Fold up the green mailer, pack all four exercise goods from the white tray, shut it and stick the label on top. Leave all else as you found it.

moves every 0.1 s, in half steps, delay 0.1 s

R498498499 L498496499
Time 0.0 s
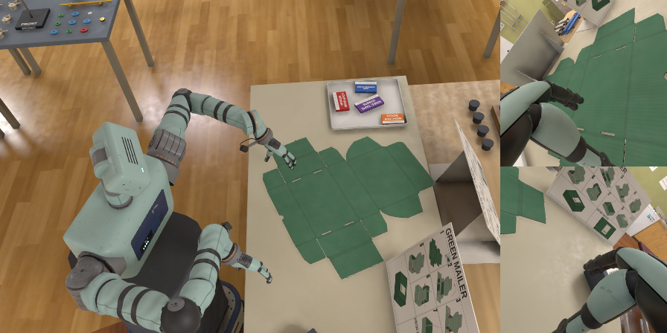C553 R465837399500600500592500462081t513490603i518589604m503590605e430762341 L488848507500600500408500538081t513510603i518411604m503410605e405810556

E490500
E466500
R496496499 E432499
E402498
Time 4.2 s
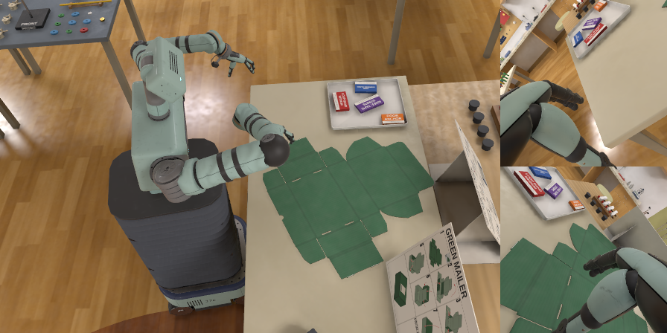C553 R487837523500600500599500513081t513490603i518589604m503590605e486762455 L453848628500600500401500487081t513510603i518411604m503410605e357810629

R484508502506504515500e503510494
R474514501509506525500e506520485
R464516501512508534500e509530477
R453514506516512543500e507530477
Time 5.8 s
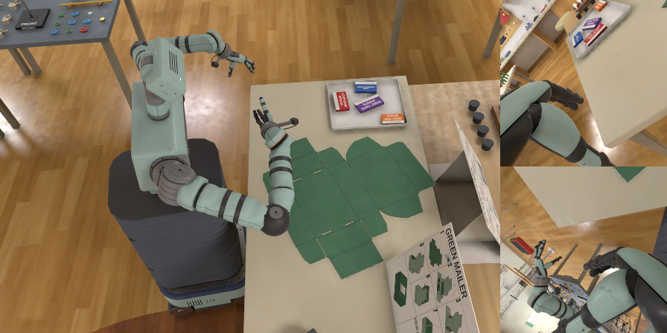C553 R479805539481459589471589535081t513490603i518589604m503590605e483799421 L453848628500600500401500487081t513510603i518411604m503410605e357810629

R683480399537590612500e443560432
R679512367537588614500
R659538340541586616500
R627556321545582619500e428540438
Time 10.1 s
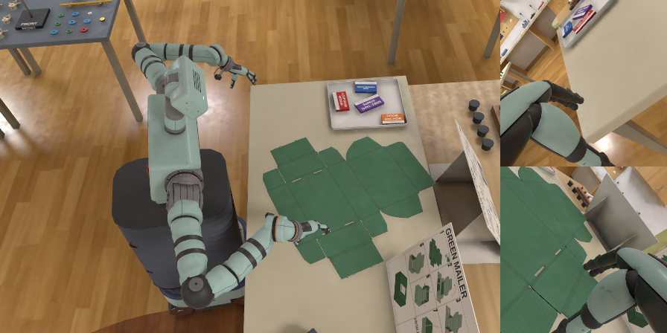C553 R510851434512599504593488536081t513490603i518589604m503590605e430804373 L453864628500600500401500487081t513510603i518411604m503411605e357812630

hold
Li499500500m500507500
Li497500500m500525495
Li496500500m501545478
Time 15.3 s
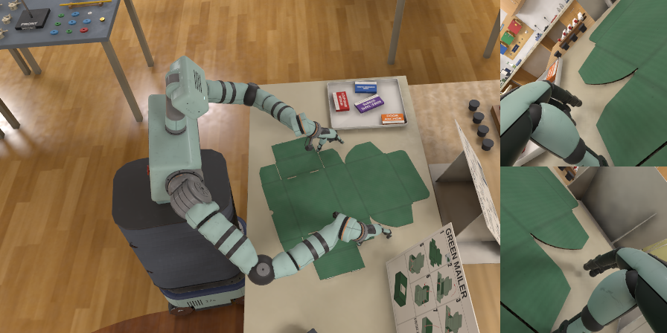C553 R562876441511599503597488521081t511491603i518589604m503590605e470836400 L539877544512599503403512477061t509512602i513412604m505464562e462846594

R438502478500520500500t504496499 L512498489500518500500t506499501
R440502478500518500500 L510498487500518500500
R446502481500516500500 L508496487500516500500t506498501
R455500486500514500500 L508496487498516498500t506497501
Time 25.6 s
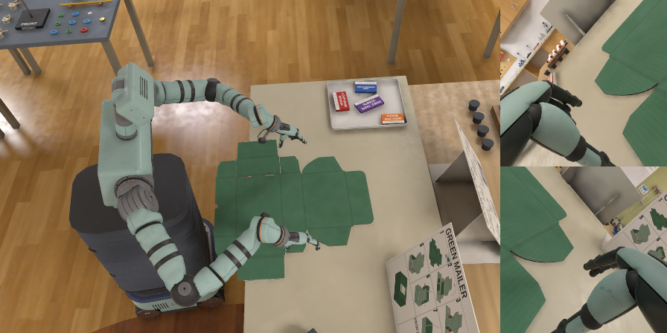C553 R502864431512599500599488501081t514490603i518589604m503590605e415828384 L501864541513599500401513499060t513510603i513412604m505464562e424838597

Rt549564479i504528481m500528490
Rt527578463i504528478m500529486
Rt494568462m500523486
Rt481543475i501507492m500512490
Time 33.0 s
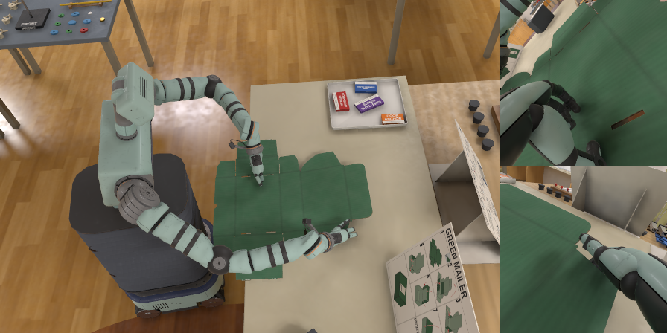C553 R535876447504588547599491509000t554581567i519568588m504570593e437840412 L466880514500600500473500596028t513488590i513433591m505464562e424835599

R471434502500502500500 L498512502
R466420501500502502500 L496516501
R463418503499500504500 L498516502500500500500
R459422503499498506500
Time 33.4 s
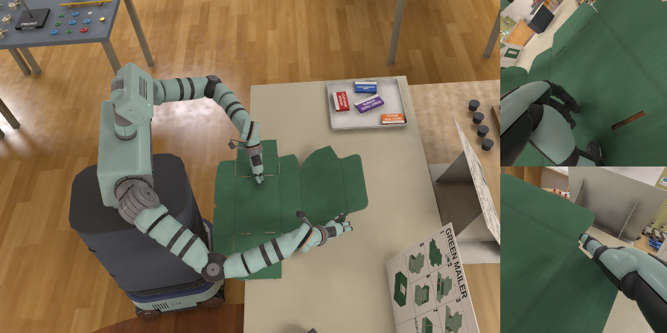C553 R529863447504588547599492508000t554581567i519569588m504570593e434837405 L466880513500600500473500596028t512488591i513433591m505464562e424835599

R455424502501498508500 L497518504
R451426504501498508500i500498500
R445430503499498510500
R439436502499500510500i500498500 Lt502501500
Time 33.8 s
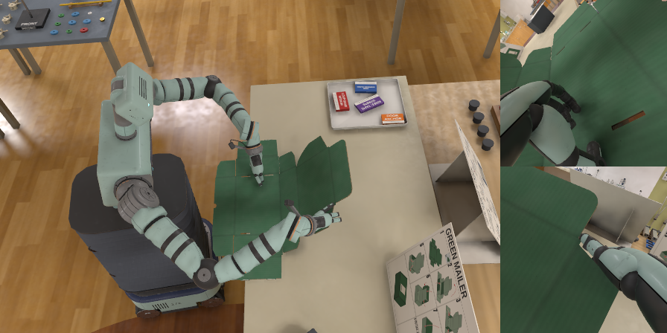C553 R518847447499589547600497508000t554581567i519569588m504570593e431829397 L466880513500600500473500596028t512488591i513433591m505464562e424836599

R437440504500500512500i500498500
R433446503500498514500 Li499500502
R429452503500498514500
R425458502500498514500
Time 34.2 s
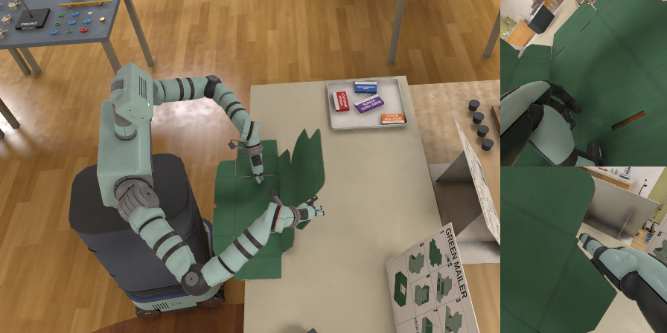C553 R503835447491588546600506508000t554581567i519568588m504570593e425820389 L466880513500600500473500596028t512488590i513433591m505464562e424836599

R421462502500498516500
R415470501500498518500
R409478500500500518500i501498499
R409486502497500520500
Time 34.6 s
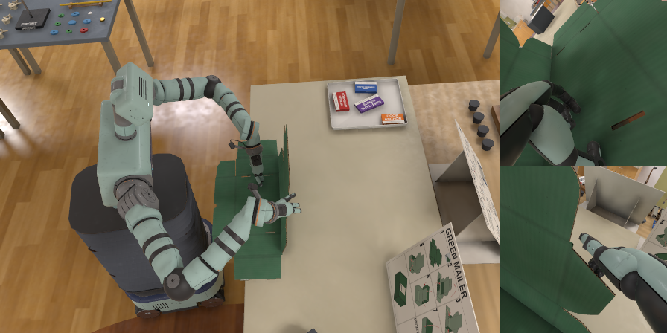C553 R485829447481587545598517508000t554581567i519568588m504570593e416809381 L466880513500600500473500596028t512488590i513433591m505464562e424836599

R417490501498498518500 Lt503501501i499499503
R480496501501498506500
R556500501503498492500
R597508501502500484500
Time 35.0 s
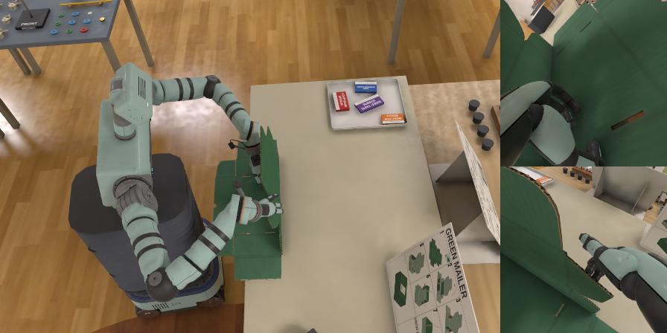C553 R475827448475586545597524508000t554581567i520566588m504570593e408799377 L466880513500600500473500596028t512488591i513433591m505464562e424836599

R603518502501500480500i499500500
R599528501501500480500 L497520504
R595538500500500482500i499501501
R593544500502502482500
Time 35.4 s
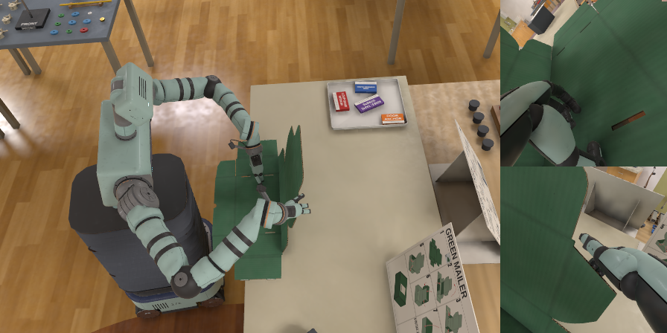C553 R497832447486588546599511509000t554581567i519567587m504570593e420812384 L466880513500600500473500596028t513489591i513433591m505464562e424836599

R591546500502502482500 Lt503501500
R560532502500500488500 Li499498502
R524512503 Lt504501500
R506500501499502496500
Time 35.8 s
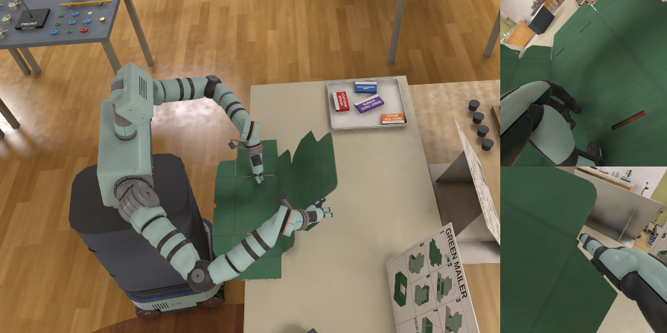C553 R512840447493588547600503509000t554581567i519567588m504570593e429822392 L466880513500600500474500596028t513489590i513433591m505464562e424836599

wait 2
Ri501500499 Lt504502501
hold
Li499498503
R502500500
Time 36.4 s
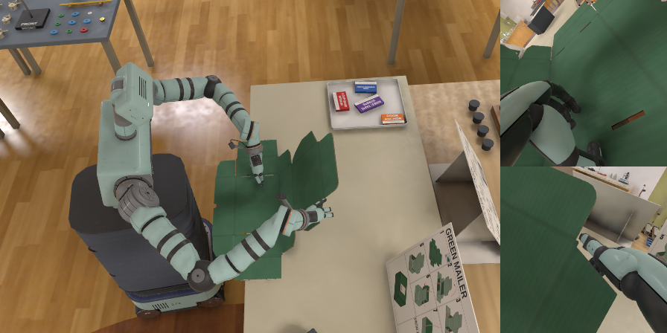C553 R513840447495589546600501508000t554581567i520568588m504570593e429822392 L466880513500600500474500596028t513488591i513433591m505464562e424836599

hold
R502498502
hold
Ri499500500
hold
Re501482496 Li498497502
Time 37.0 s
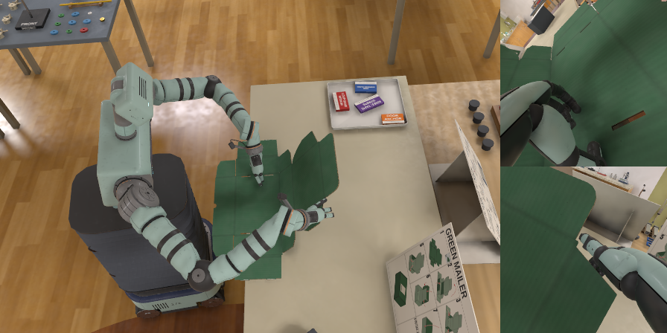C553 R513841447495589546600501508000t554581567i519568588m504570593e429822392 L466880513500600500474500596028t513489591i513433591m505464562e424836599

Re497462490
Re496456487
Re499468492 Lt504502500
hold
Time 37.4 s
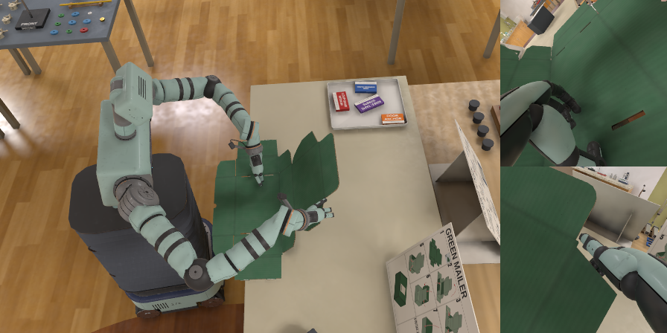C553 R513841447495589546600501508000t554581567i519568588m504570593e428815390 L466880513500600500474500596028t513488591i513433591m505464562e424836599

hold
Ri501499501 Lt505502500
hold
Li499496503
Ri500499500 L496504512
L494476529500496500500
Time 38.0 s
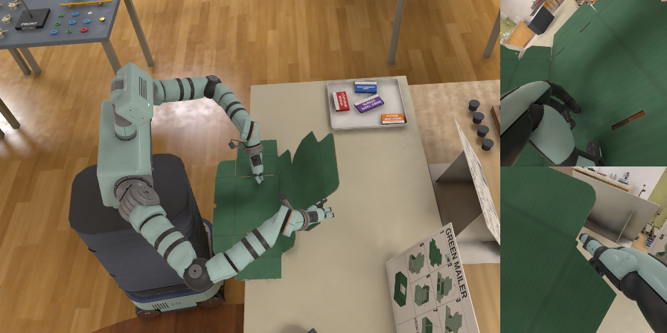C553 R513840447495589546600501508000t554581567i520567589m504570593e428814390 L466880513500600500474500597028t513488590i513433591m505464562e424836599

L499464554500490500500t500501500
Ri500500499 L501476581500482500500t496499500i500502499
L501494597500478500500i501503498
L503502601500478500500i501503498
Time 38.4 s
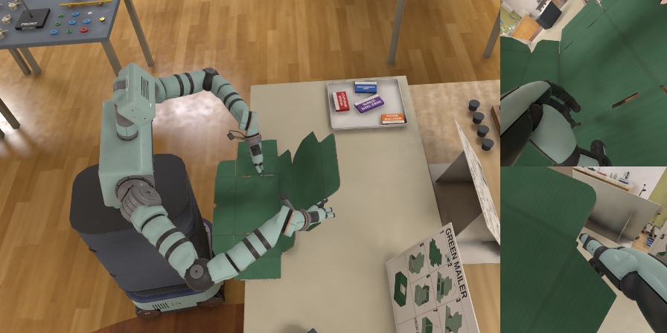C553 R514841447495588546600501508000t554581567i520567589m504570593e428814389 L466876525500600500466500594031t516490591i512429594m505464562e420832609

L506508594500480500500
L508516580502482500500i500501499
L505526555502488500500
L501534524
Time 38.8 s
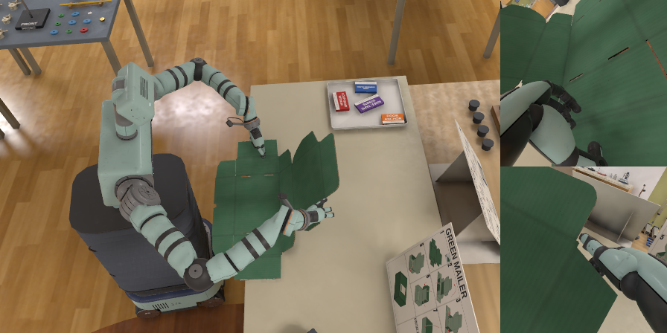C553 R514840447495589546600501508000t554581567i520567588m504570593e428814389 L468878545500600500452500588029t513489591i513432592m505464562e409830620

R476488501499500504500i499500500 L497530506
R441470500499500510500 Lt499500500
R421458502498500514500 Li500501501
R413456503500500516500
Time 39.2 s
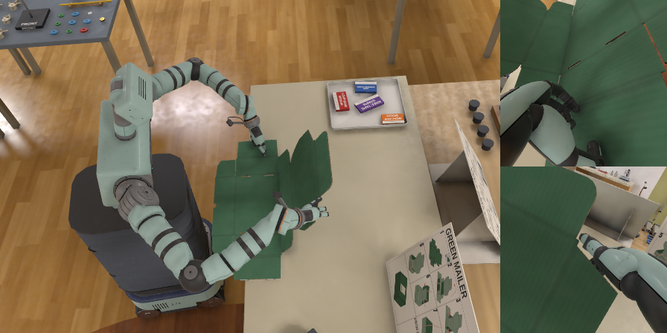C553 R507837447493589546600504508000t554581567i519568588m504570593e425810387 L468880548501600501450500587027t513488590i513432590m505464562e407831621

R409460504500500518500 Lt500501501
R407466504499498520500
R403478501499498522500i501500500 Lt500502501i500502502
R401488503497498522500
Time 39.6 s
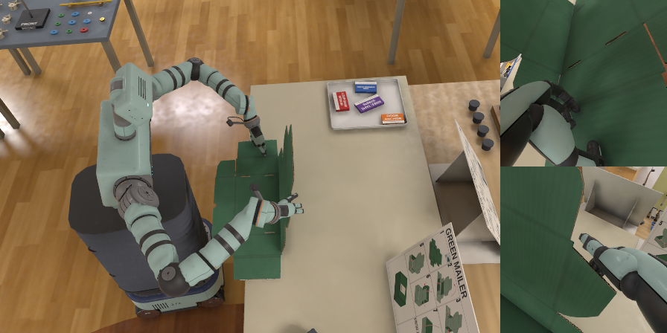C553 R486829447482587545598516508000t554581567i519568588m504570593e414798380 L468880548501600501450500587027t513488590i513432590m505464562e407831621

R401498503497498524500i501499500
R403510503499500526500
R408524506496498528500 Li500501502
R420538512492492527500
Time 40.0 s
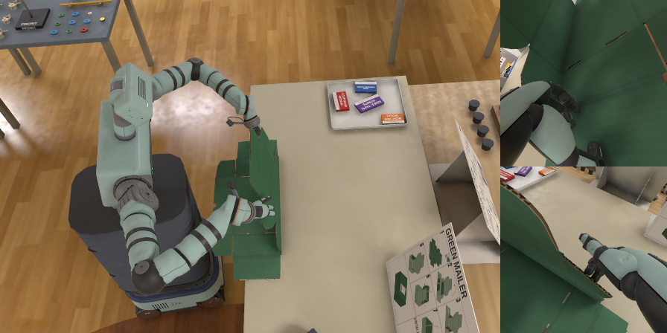C553 R464829447468584544594532507000t554581567i520568588m504571593e400784378 L468880548501600501450500587028t513488590i513433591m505464562e407831621

R439550520489486525500m500499501
R460558531485480522500
R472554529485482518500 Li500501502
R474540517492490513500
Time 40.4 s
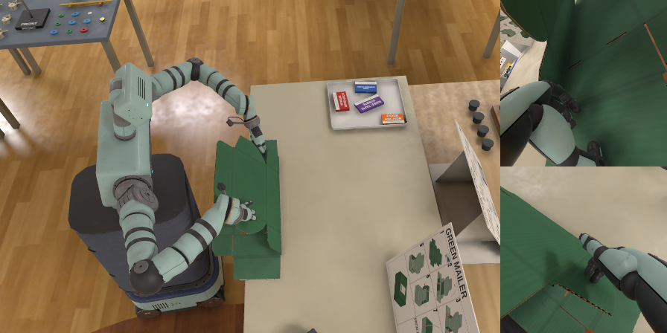C553 R449840451450580533586549512000t554581567i520567588m504570593e403788377 L468880548501600500450500587028t513488590i513433591m505464562e407831621

R477524507497496508500
hold
R497500504m500501500 Li500501503
hold
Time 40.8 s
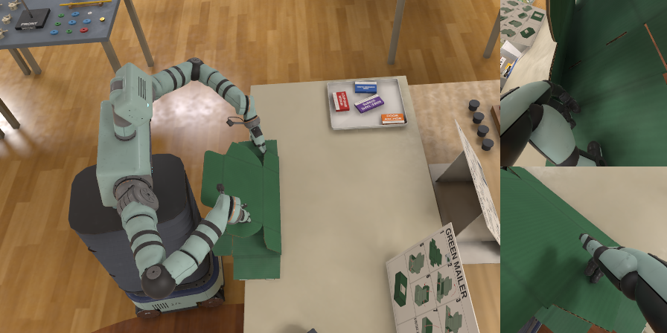C553 R445846453443577528582555514000t554581567i520567588m504570593e406793377 L468880548501600501450500587028t513489591i513433591m505464562e407831621

hold
R502498502
L497526504i500500502
hold
hold
Rm499500501
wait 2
Li500500502
Rm500501500
hold
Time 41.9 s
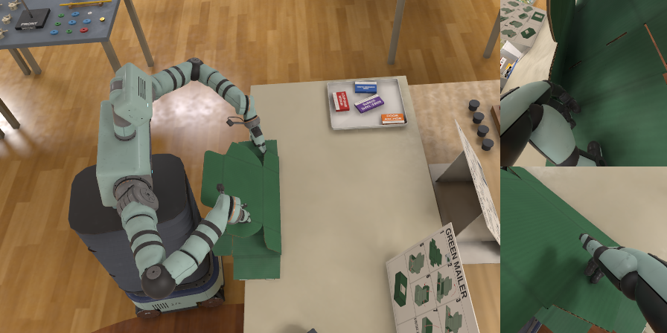C553 R445846453443577528582555514000t554581567i520567588m504571593e406793377 L468880548501600500450500587028t513489591i513433591m505464562e407831621

hold
Li500499502
hold
hold
Rm501501500
hold
hold
hold
Li499499503
Rm500500501
hold
Lt500502500
hold
Rm499500500
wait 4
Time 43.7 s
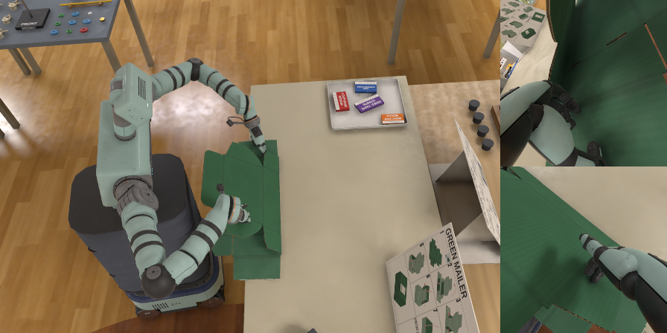C553 R445846453443577528582555514000t554581567i520567588m504571593e406793377 L468880548501600500450501587028t513489590i513433591m505464562e407831621

Li499498503
hold
hold
hold
Rm501500500
Lt500501501
Li499497503
hold
hold
hold
hold
Rm499500500
hold
hold
Rm500500501
hold
hold
hold
Lt500502500
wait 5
Rm500501500 Lt500502501
Li499496503
Li499496502
hold
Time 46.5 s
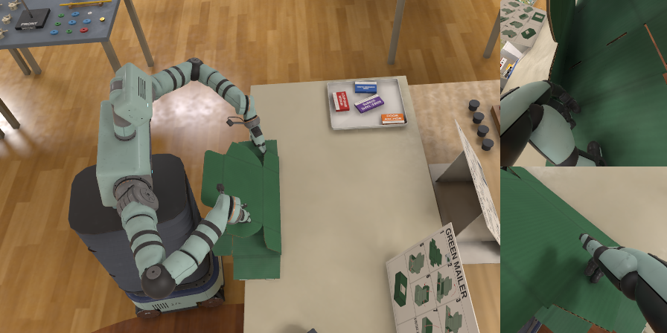C553 R445846453443577528582555514000t554581567i520567588m504571593e406793377 L468880548501600500450501587028t513489591i513433591m505464562e407831621

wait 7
Li499496503
hold
hold
hold
hold
hold
Lt499502501
hold
hold
hold
hold
Lt498502501
hold
hold
hold
hold
hold
Lt497503500
hold
hold
Lt497503501
hold
hold
Rm501500500 Li499496503
hold
Lt498503501
hold
hold
Rm499501501 Lt498503500
hold
hold
Li499495503
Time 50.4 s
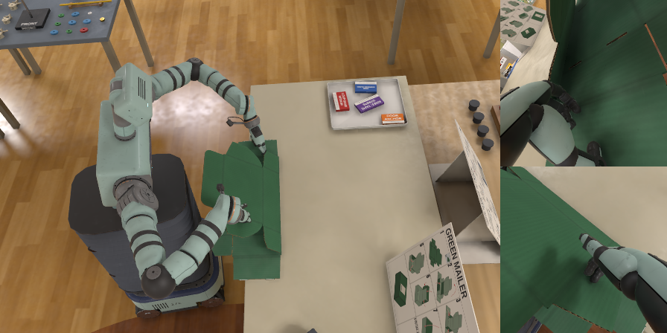C553 R445846453443577528582555514000t554581567i520567588m504571593e406793377 L468880548501600500450501587028t513489590i513433591m505464562e407831621

hold
hold
Lt498503501
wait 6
Lt498503500
hold
Rm500500499
hold
hold
Lt499503501
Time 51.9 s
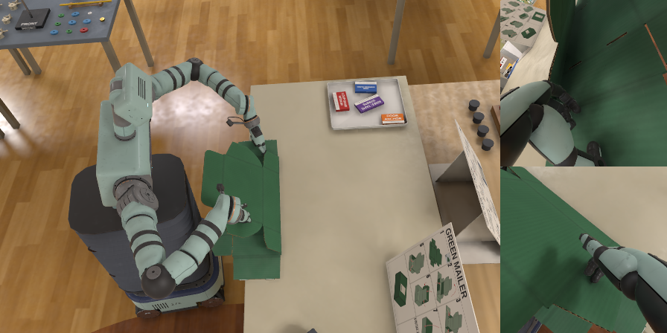C553 R445846453443577528582555514000t554581567i520567588m504571593e406793377 L468880548501600500450501587028t513488590i513433591m505464562e407831621

R525502497498494498500m500500501
R566506489497480492500 Li499494503
R595508480496472485500 Li499495502
R600508475496470483500
